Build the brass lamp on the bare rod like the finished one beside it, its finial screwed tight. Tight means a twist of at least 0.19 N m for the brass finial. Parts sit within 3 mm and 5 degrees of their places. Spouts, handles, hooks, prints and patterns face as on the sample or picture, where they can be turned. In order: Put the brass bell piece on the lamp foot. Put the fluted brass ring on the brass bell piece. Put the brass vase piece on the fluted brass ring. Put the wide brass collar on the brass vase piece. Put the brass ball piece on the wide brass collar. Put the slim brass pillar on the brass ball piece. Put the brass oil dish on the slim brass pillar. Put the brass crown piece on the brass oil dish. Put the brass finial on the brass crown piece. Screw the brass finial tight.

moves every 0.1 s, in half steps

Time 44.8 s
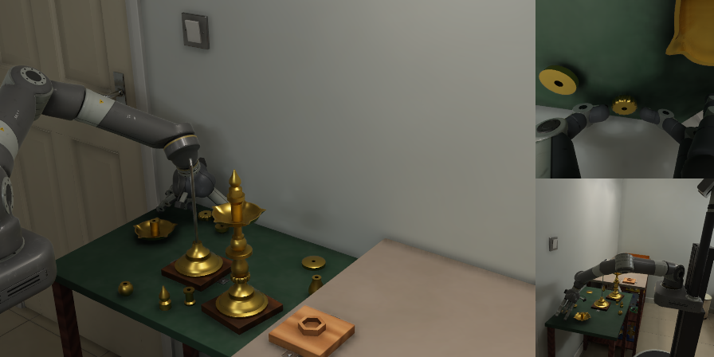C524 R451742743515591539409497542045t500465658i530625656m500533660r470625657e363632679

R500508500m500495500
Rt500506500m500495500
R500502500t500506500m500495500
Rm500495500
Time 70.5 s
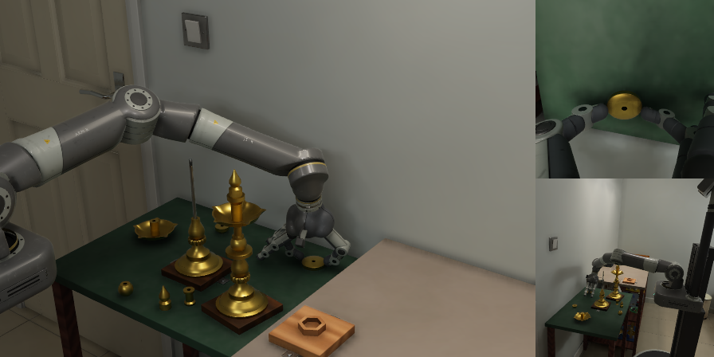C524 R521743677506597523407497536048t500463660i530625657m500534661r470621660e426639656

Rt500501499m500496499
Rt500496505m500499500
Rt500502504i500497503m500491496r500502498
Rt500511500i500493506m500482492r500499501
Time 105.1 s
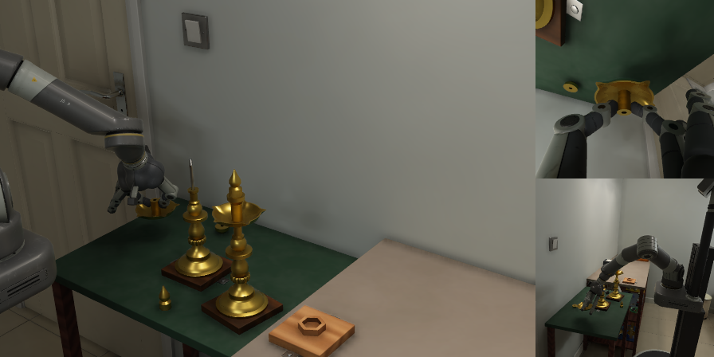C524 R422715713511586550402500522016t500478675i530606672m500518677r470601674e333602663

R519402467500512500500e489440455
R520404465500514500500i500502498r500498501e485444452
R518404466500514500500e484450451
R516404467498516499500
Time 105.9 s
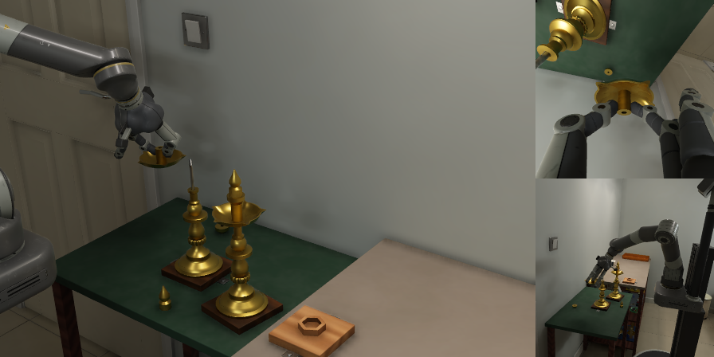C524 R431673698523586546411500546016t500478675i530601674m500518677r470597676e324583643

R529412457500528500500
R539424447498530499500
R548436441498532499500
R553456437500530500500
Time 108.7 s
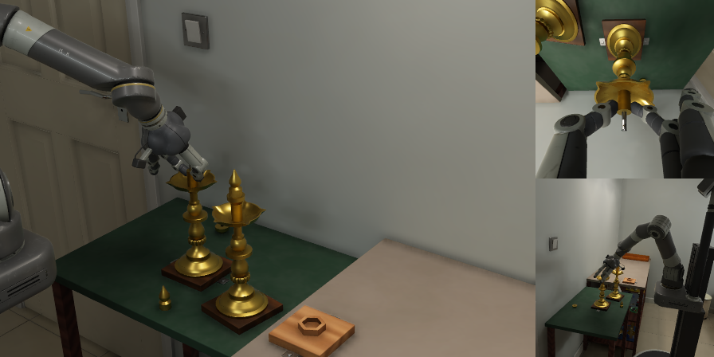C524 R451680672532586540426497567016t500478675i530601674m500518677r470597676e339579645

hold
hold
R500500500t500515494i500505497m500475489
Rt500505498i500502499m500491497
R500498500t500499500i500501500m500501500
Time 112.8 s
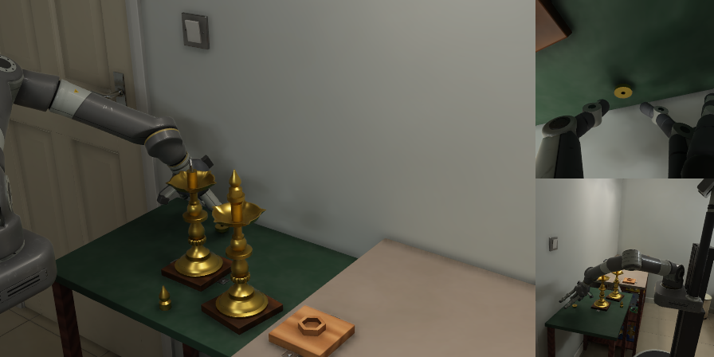C524 R460730721540587528451494587051t500462676i530625657m500536678r470624657e349624676

R502506501
hold
hold
R500500500
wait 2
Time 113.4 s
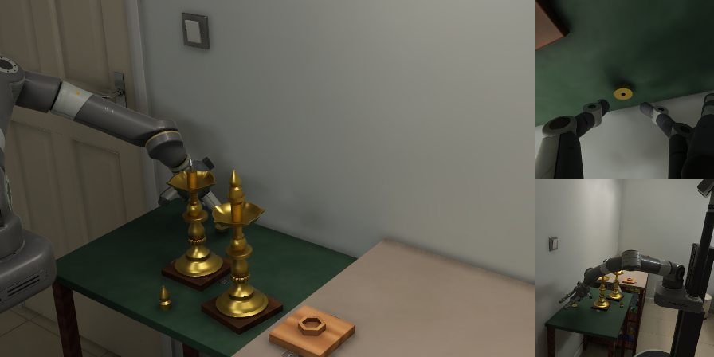C524 R461731722540587529451494587051t500462676i530625657m500536678r470624657e349625676

hold
R503508500
R504516501
R506526502
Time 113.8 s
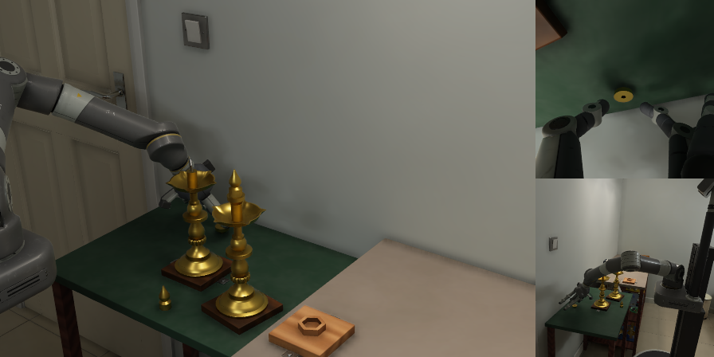C524 R461734722540587528451494587051t500462676i530625657m500536678r470624657e350626677

R508532503
R508528503e510526507
R505520504t500504500m500496500
R500514503t500505500m500495500
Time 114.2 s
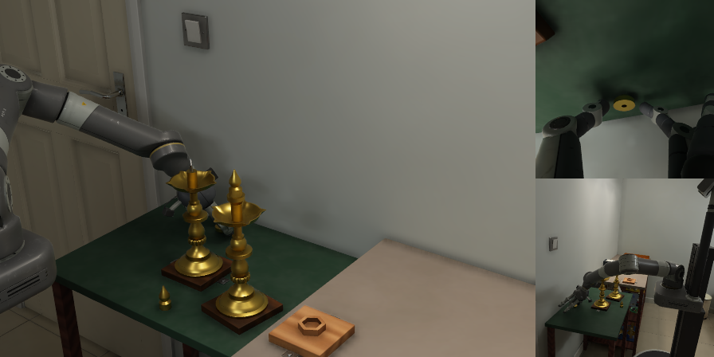C524 R462740723540587528451494587048t500463676i530625657m500535678r470624657e352631678

R500508500t500505500m500495500
Rt500505500m500495500
R500502500t500505500m500495500
Rt500505500m500495500
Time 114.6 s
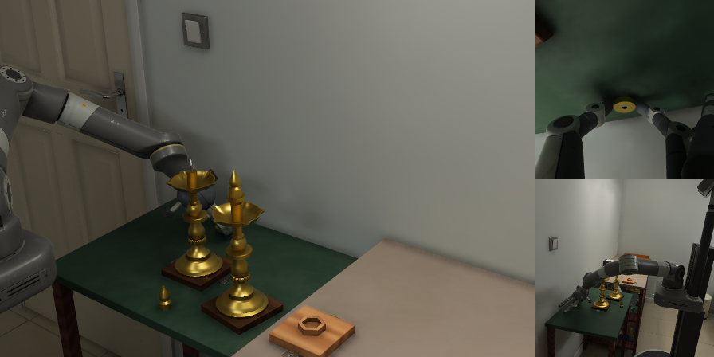C524 R463740722540587528451494587037t500468676i530625657m500528678r470624657e352631678

Rt500505500m500495500
Rt500505500m500495500
Rt500501500m500501500
Rt500505498i500498502m500492497r500498502
Rt500511496i500494505m500483494r500493506
Rt500515495i500493506m500476491
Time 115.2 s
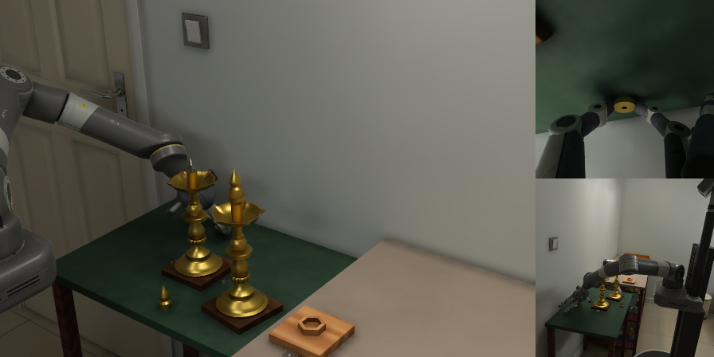C524 R462740722540587528451495587031t500471675i530623659m500525677r470622659e352631678

R499498502i500493506r500492506
R500494500t500515496i500492506r500492506
R500486500t500513497i500492506m500481494r500492506
R500474497t500508498i500492506m500488497r500492505
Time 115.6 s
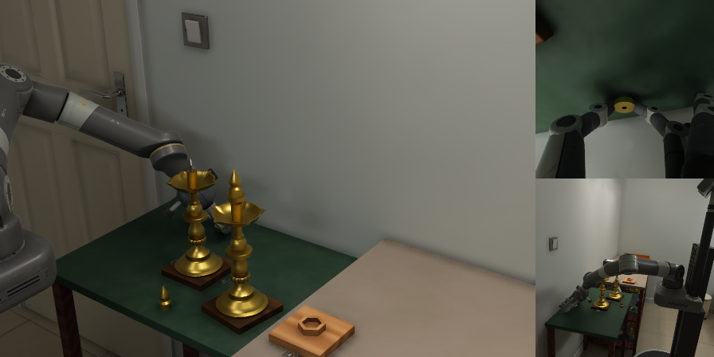C524 R462739722540587528451494587030t500472676i530613666m500525677r470612667e352630678

R496452492t500509497i500492505m500486495r500492505
R492432487500498500500t500507498m500487496r500492505e482456487
R490412483t500509497i500497502m500485495r500492505e477444481
R490402480500498500500t500511497i500495502m500483494r500494503e478438476
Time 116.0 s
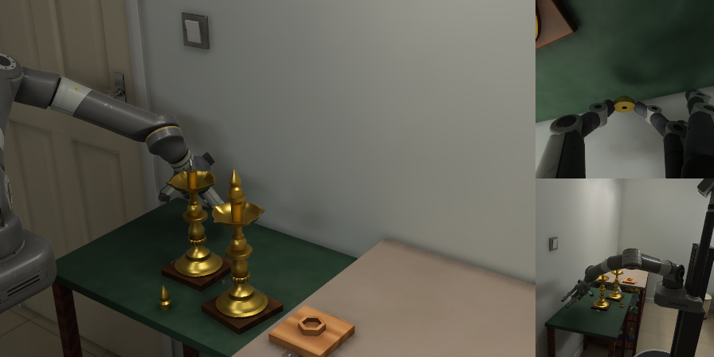C524 R461725720540587529450494586030t500472676i530606671m500525678r470603673e348621675

R491398479500496500500t500512496m500480493r500497501e478436472
R492398477499496502500t500514495i500497502m500478492r500498501e482436470
R495398476499496502500t500515495i500495502m500477491r500497501e484440468
R496398478500496500500
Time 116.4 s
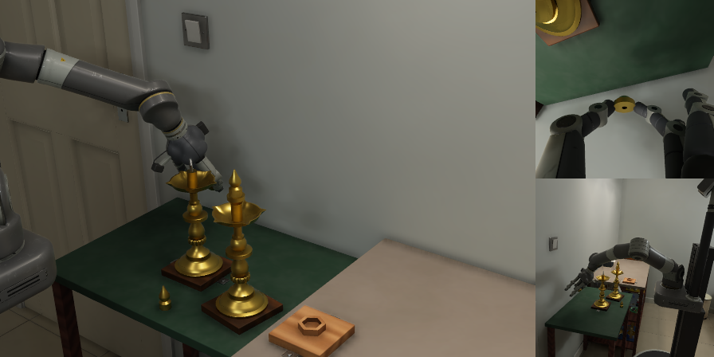C524 R459702715539587531447494585029t500472675i530601674m500525678r470599675e344606668

R499400474500496500500i500498501
R500400473498496499500i500497501r500498501
R504400468498496499500
R504402461499494502500
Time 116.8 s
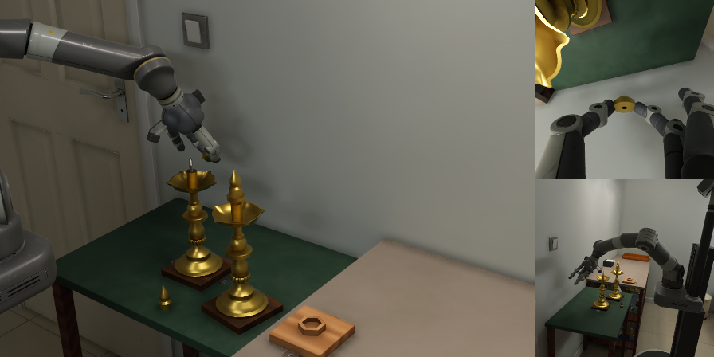C524 R459680709538587532444494583029t500472675i530595676m500525678r470595676e341594660

R502412447499492502500e495450459
R498422434500492500500
R490440421500492500500
R484456409500492500500
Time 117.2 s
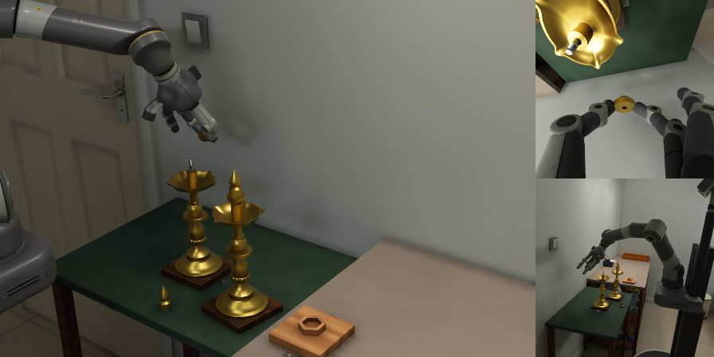C524 R458664695536587534439494579029t500472675i530594676m500525678r470595676e339582649

R478472408500494500500
R475484412497494500500
R476494431497496500500
R482498450500498500500
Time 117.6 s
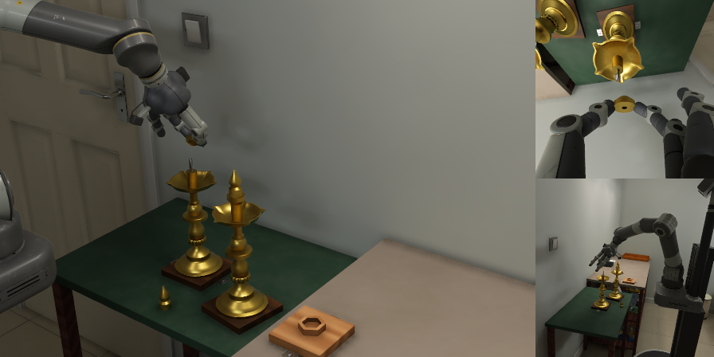C524 R453659677534587536436494576029t500472675i530594676m500525678r470595676e334575639

R490500470500498500500
R495502484
hold
R500500497
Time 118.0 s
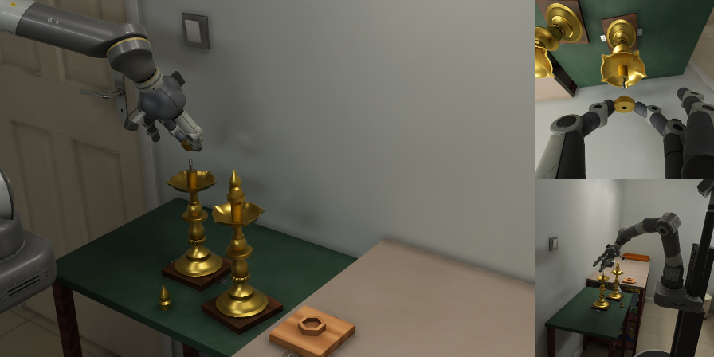C524 R451660672534587536435494576029t500472675i530594676m500525678r470595676e333574637

hold
hold
hold
R500510500498500499500
R500520500
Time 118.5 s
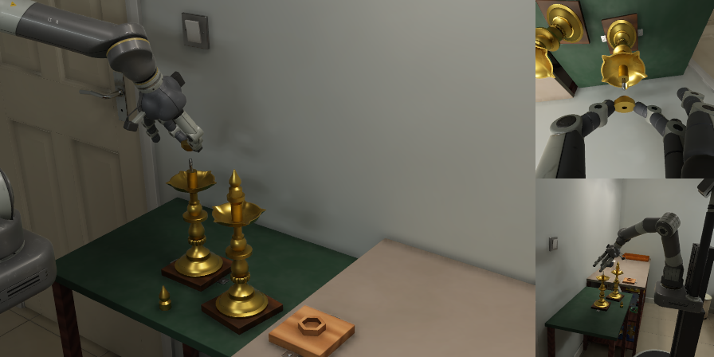C524 R451661672534587536435494576029t500472675i530594676m500525678r470595676e333575637

R500526500
R498526499
R498524499
R500522500
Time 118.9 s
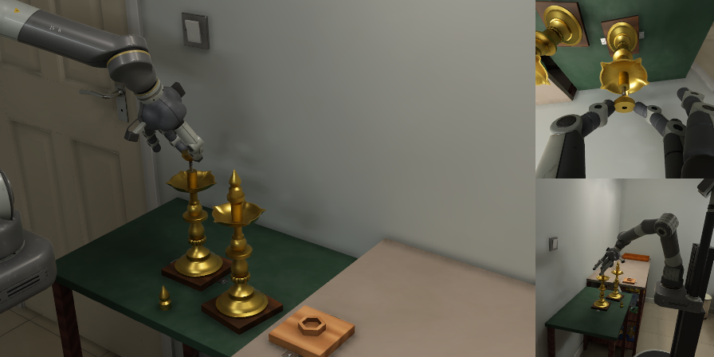C524 R451667672534587536435495576029t500472675i530594676m500525678r470595676e334575639

R501528498
R500532497
R500522500
R500512500
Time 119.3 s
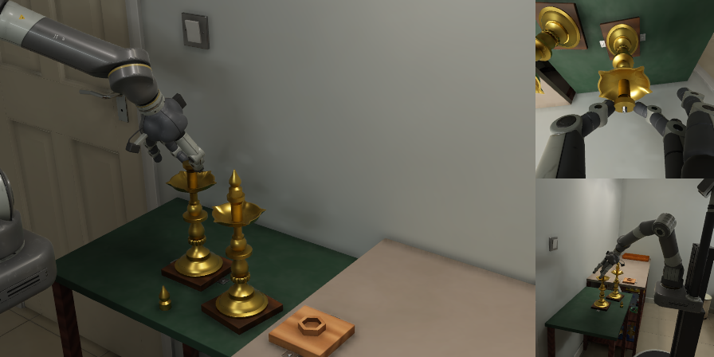C524 R451673672534587536435494576029t500472675i530594676m500525678r470595676e336576640

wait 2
Rt500511497m500483494
Rt500504499m500494498
Rt500499500m500501500
Rt500498500m500502500
Rt500497500m500503500
Rt500496500m500503500
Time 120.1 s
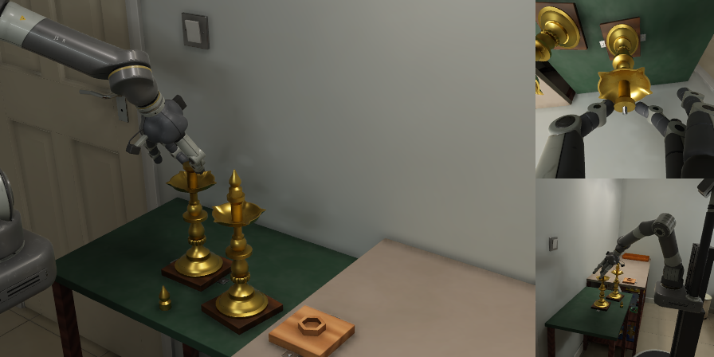C524 R451673672534587536435494576035t500470676i530594676m500528678r470595676e336576641

Rt500488500i500514493m500512500r500515492
Ri500520489m500512500r500519489
Rt500491500i500522486r500519489
Ri500516489r500516489
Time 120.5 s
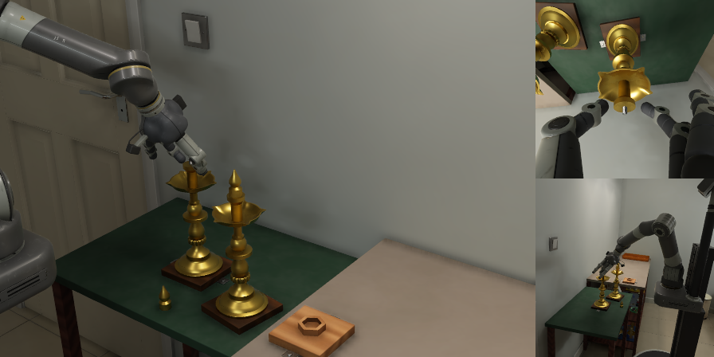C524 R451673672534587536435494576057t500459676i530612667m500539678r470612667e336576641

Ri500511491r500511491
Ri500506495
Ri500502498r500505496
Ri500505496
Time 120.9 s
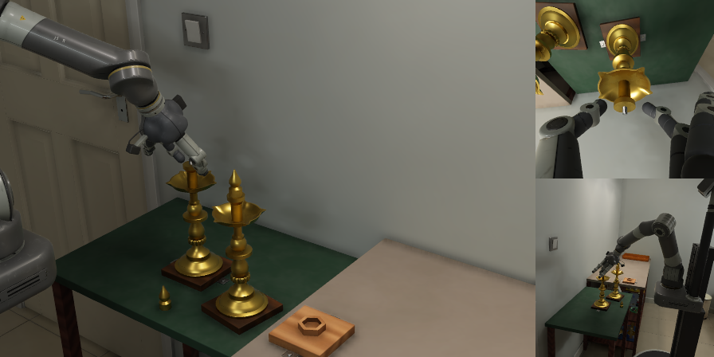C524 R451673672534587536435494576060t500458676i530620661m500541678r470620662e336576641

hold
Ri500503497r500504496
hold
R498498499t500504500m500496500
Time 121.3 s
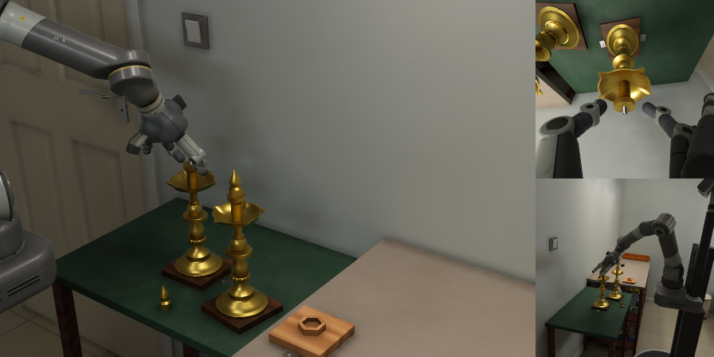C524 R451673672534587536435494576060t500458676i530624657m500541678r470622660e336576641

R495496494500498500500t500507500m500493500r500503497
R486494485497494500500t500508499i500498502m500488498r500502498
R478492472494484501500t500503500i500501500m500497500r500504496
R473494463492476501500t500505500m500496500r500504496
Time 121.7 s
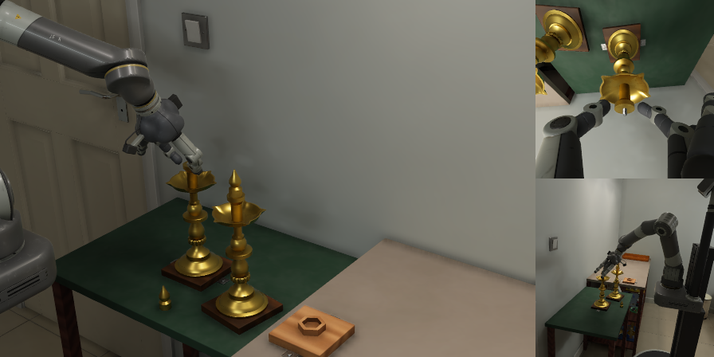C524 R448672668532588536430496571044t500464675i530624657m500532677r470620661e335574638

R473498458490470500500m500498501
R475506460488468499500t500504499i500499500m500493499r500504496
R478512462487468501500t500516495i500497503m500476492r500501499
R480516463487468501500t500505499i500501499m500493498r500504496
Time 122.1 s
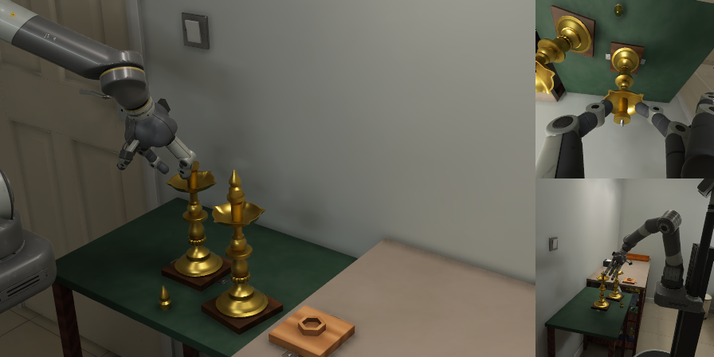C524 R442673660523591535415502553030t500470674i530621660m500523676r470619662e335571633

R483522463489468502500t500498501i500504496m500506502r500503497
R484526464489468502500i500503497r500503497
R486530465487468501500t500495502
R488534466487468501500r500503497
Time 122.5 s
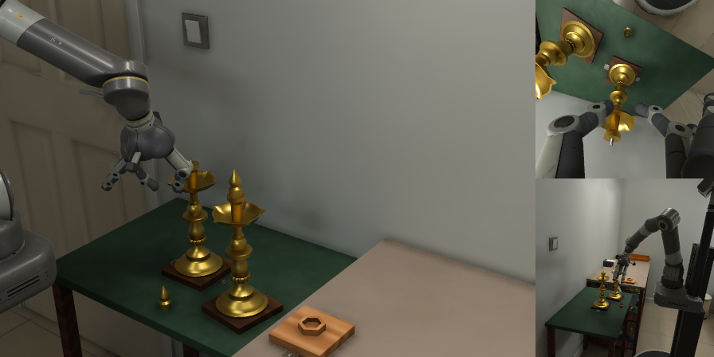C524 R438679651515594532405505529036t500469675i530624657m500528678r470617664e340569632

R487538471487468501500
R490542470488468499500r500505496
R491546471488468499500
R492548474487468501500
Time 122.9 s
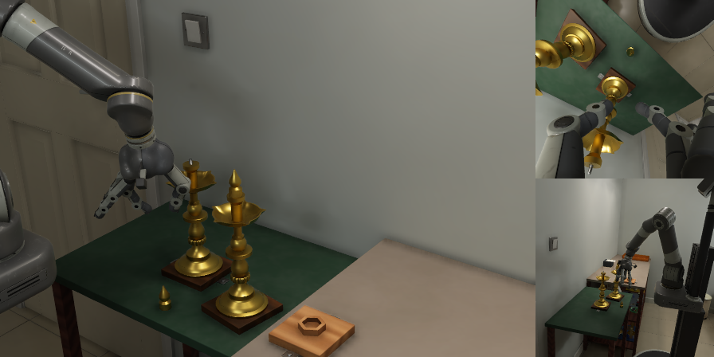C524 R436688645507596526400507504037t500468676i530624657m500529678r470619662e348568634

R495550476487468501500r500505496
R498552479487468501500r500504496e540516534
R499552482487468501500e539522538
R499552484488468499500r500504496e534524535
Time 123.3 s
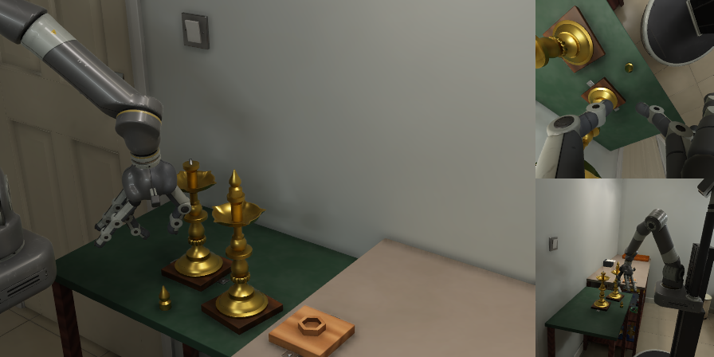C524 R435700640501598518403505478037t500468676i530624657m500529678r470621660e357571640

R499552487490468500500e530528537
R499550487489468502500e528532540
R500548490487468501500e523532539
R500546493488468499500e519532539
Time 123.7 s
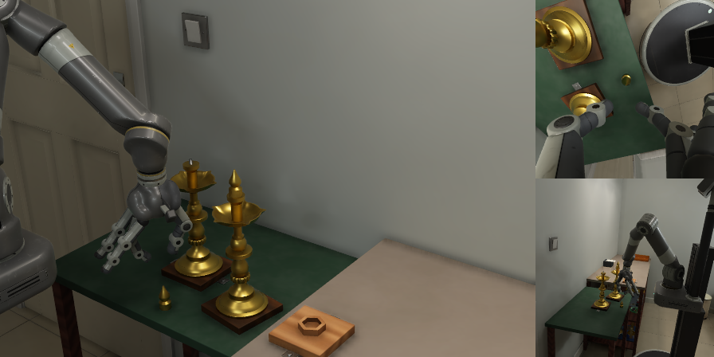C524 R434711637497600509411502454037t500468676i530624657m500529678r470621660e364578649

R502544494488468499500
R502544494488468499500
R501542496490470500500
R501538496491474499500
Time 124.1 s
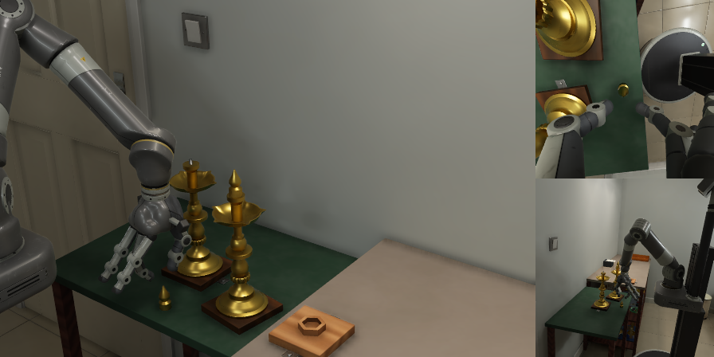C524 R435721635496600500426497433037t500468676i530624657m500529678r470621660e367586656

R501526498494484498500
R500514500498494499500
R498506499500498500500
R501502498
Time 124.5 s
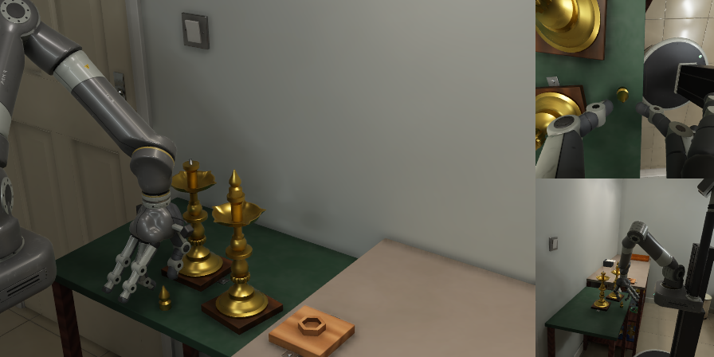C524 R435725635497600497431496428037t500468676i530624657m500529678r470621660e368589659

hold
R500500500
hold
hold
R500510500
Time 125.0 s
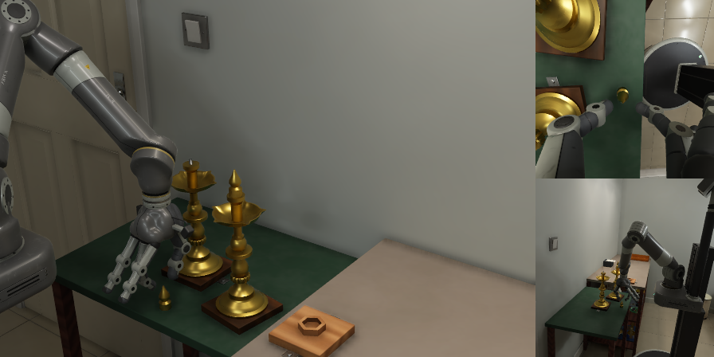C524 R435726635497600497431496428037t500468676i530624657m500529678r470621660e368589659

R500522500
R502536501
R502544501
R500542500
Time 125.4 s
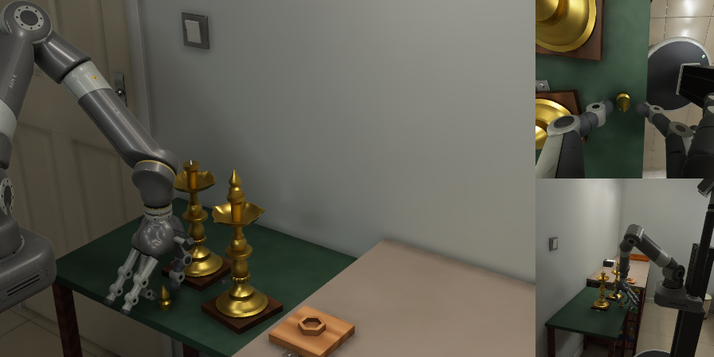C524 R435734635497600497431495428037t500468676i530624657m500529678r470621660e372593662

R500534500t500504500m500497500r500503497
R500522500t500505500m500496500
R500512500t500505500m500496500
Rt500505500m500496500r500504496
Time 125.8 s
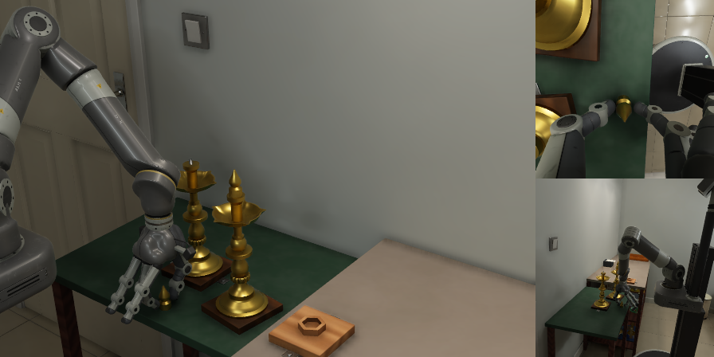C524 R435739635497600497431495428029t500473676i530624657m500525678r470620661e375597664

Rt500505500m500496500
Rt500505500m500496500
Rt500505500m500496500
Rt500505500m500496500
Rt500503499m500496499
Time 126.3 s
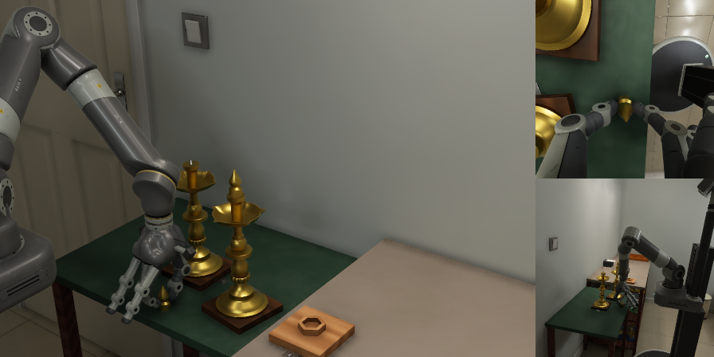C524 R435738635497600497431496428021t500478676i530624657m500521678r470620661e375597664

Rt500505498i500496503m500492497r500502498
Rt500507497i500493506m500489496r500501499
Rt500508497i500493506m500488496r500499500
R500498500t500508497i500494505m500488496r500499500
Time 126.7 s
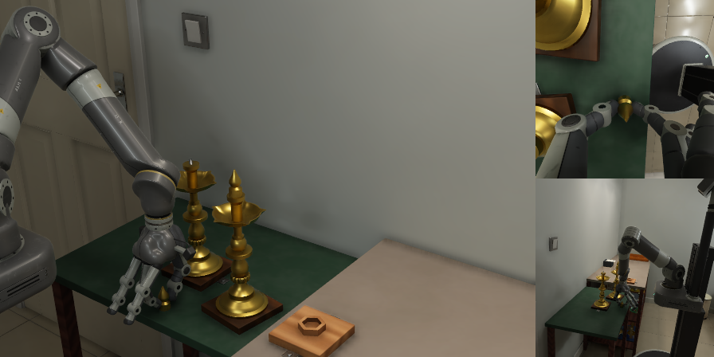C524 R435738635497600497431496428018t500478676i530618663m500520678r470616665e375597664

R500494500t500509497i500493505m500487495
R500486500500498500500i500494504m500486495r500502498e487496498
R497476500500494500500t500510497i500494504m500485495r500503498
R490458503500486500500t500511496i500495503m500483494
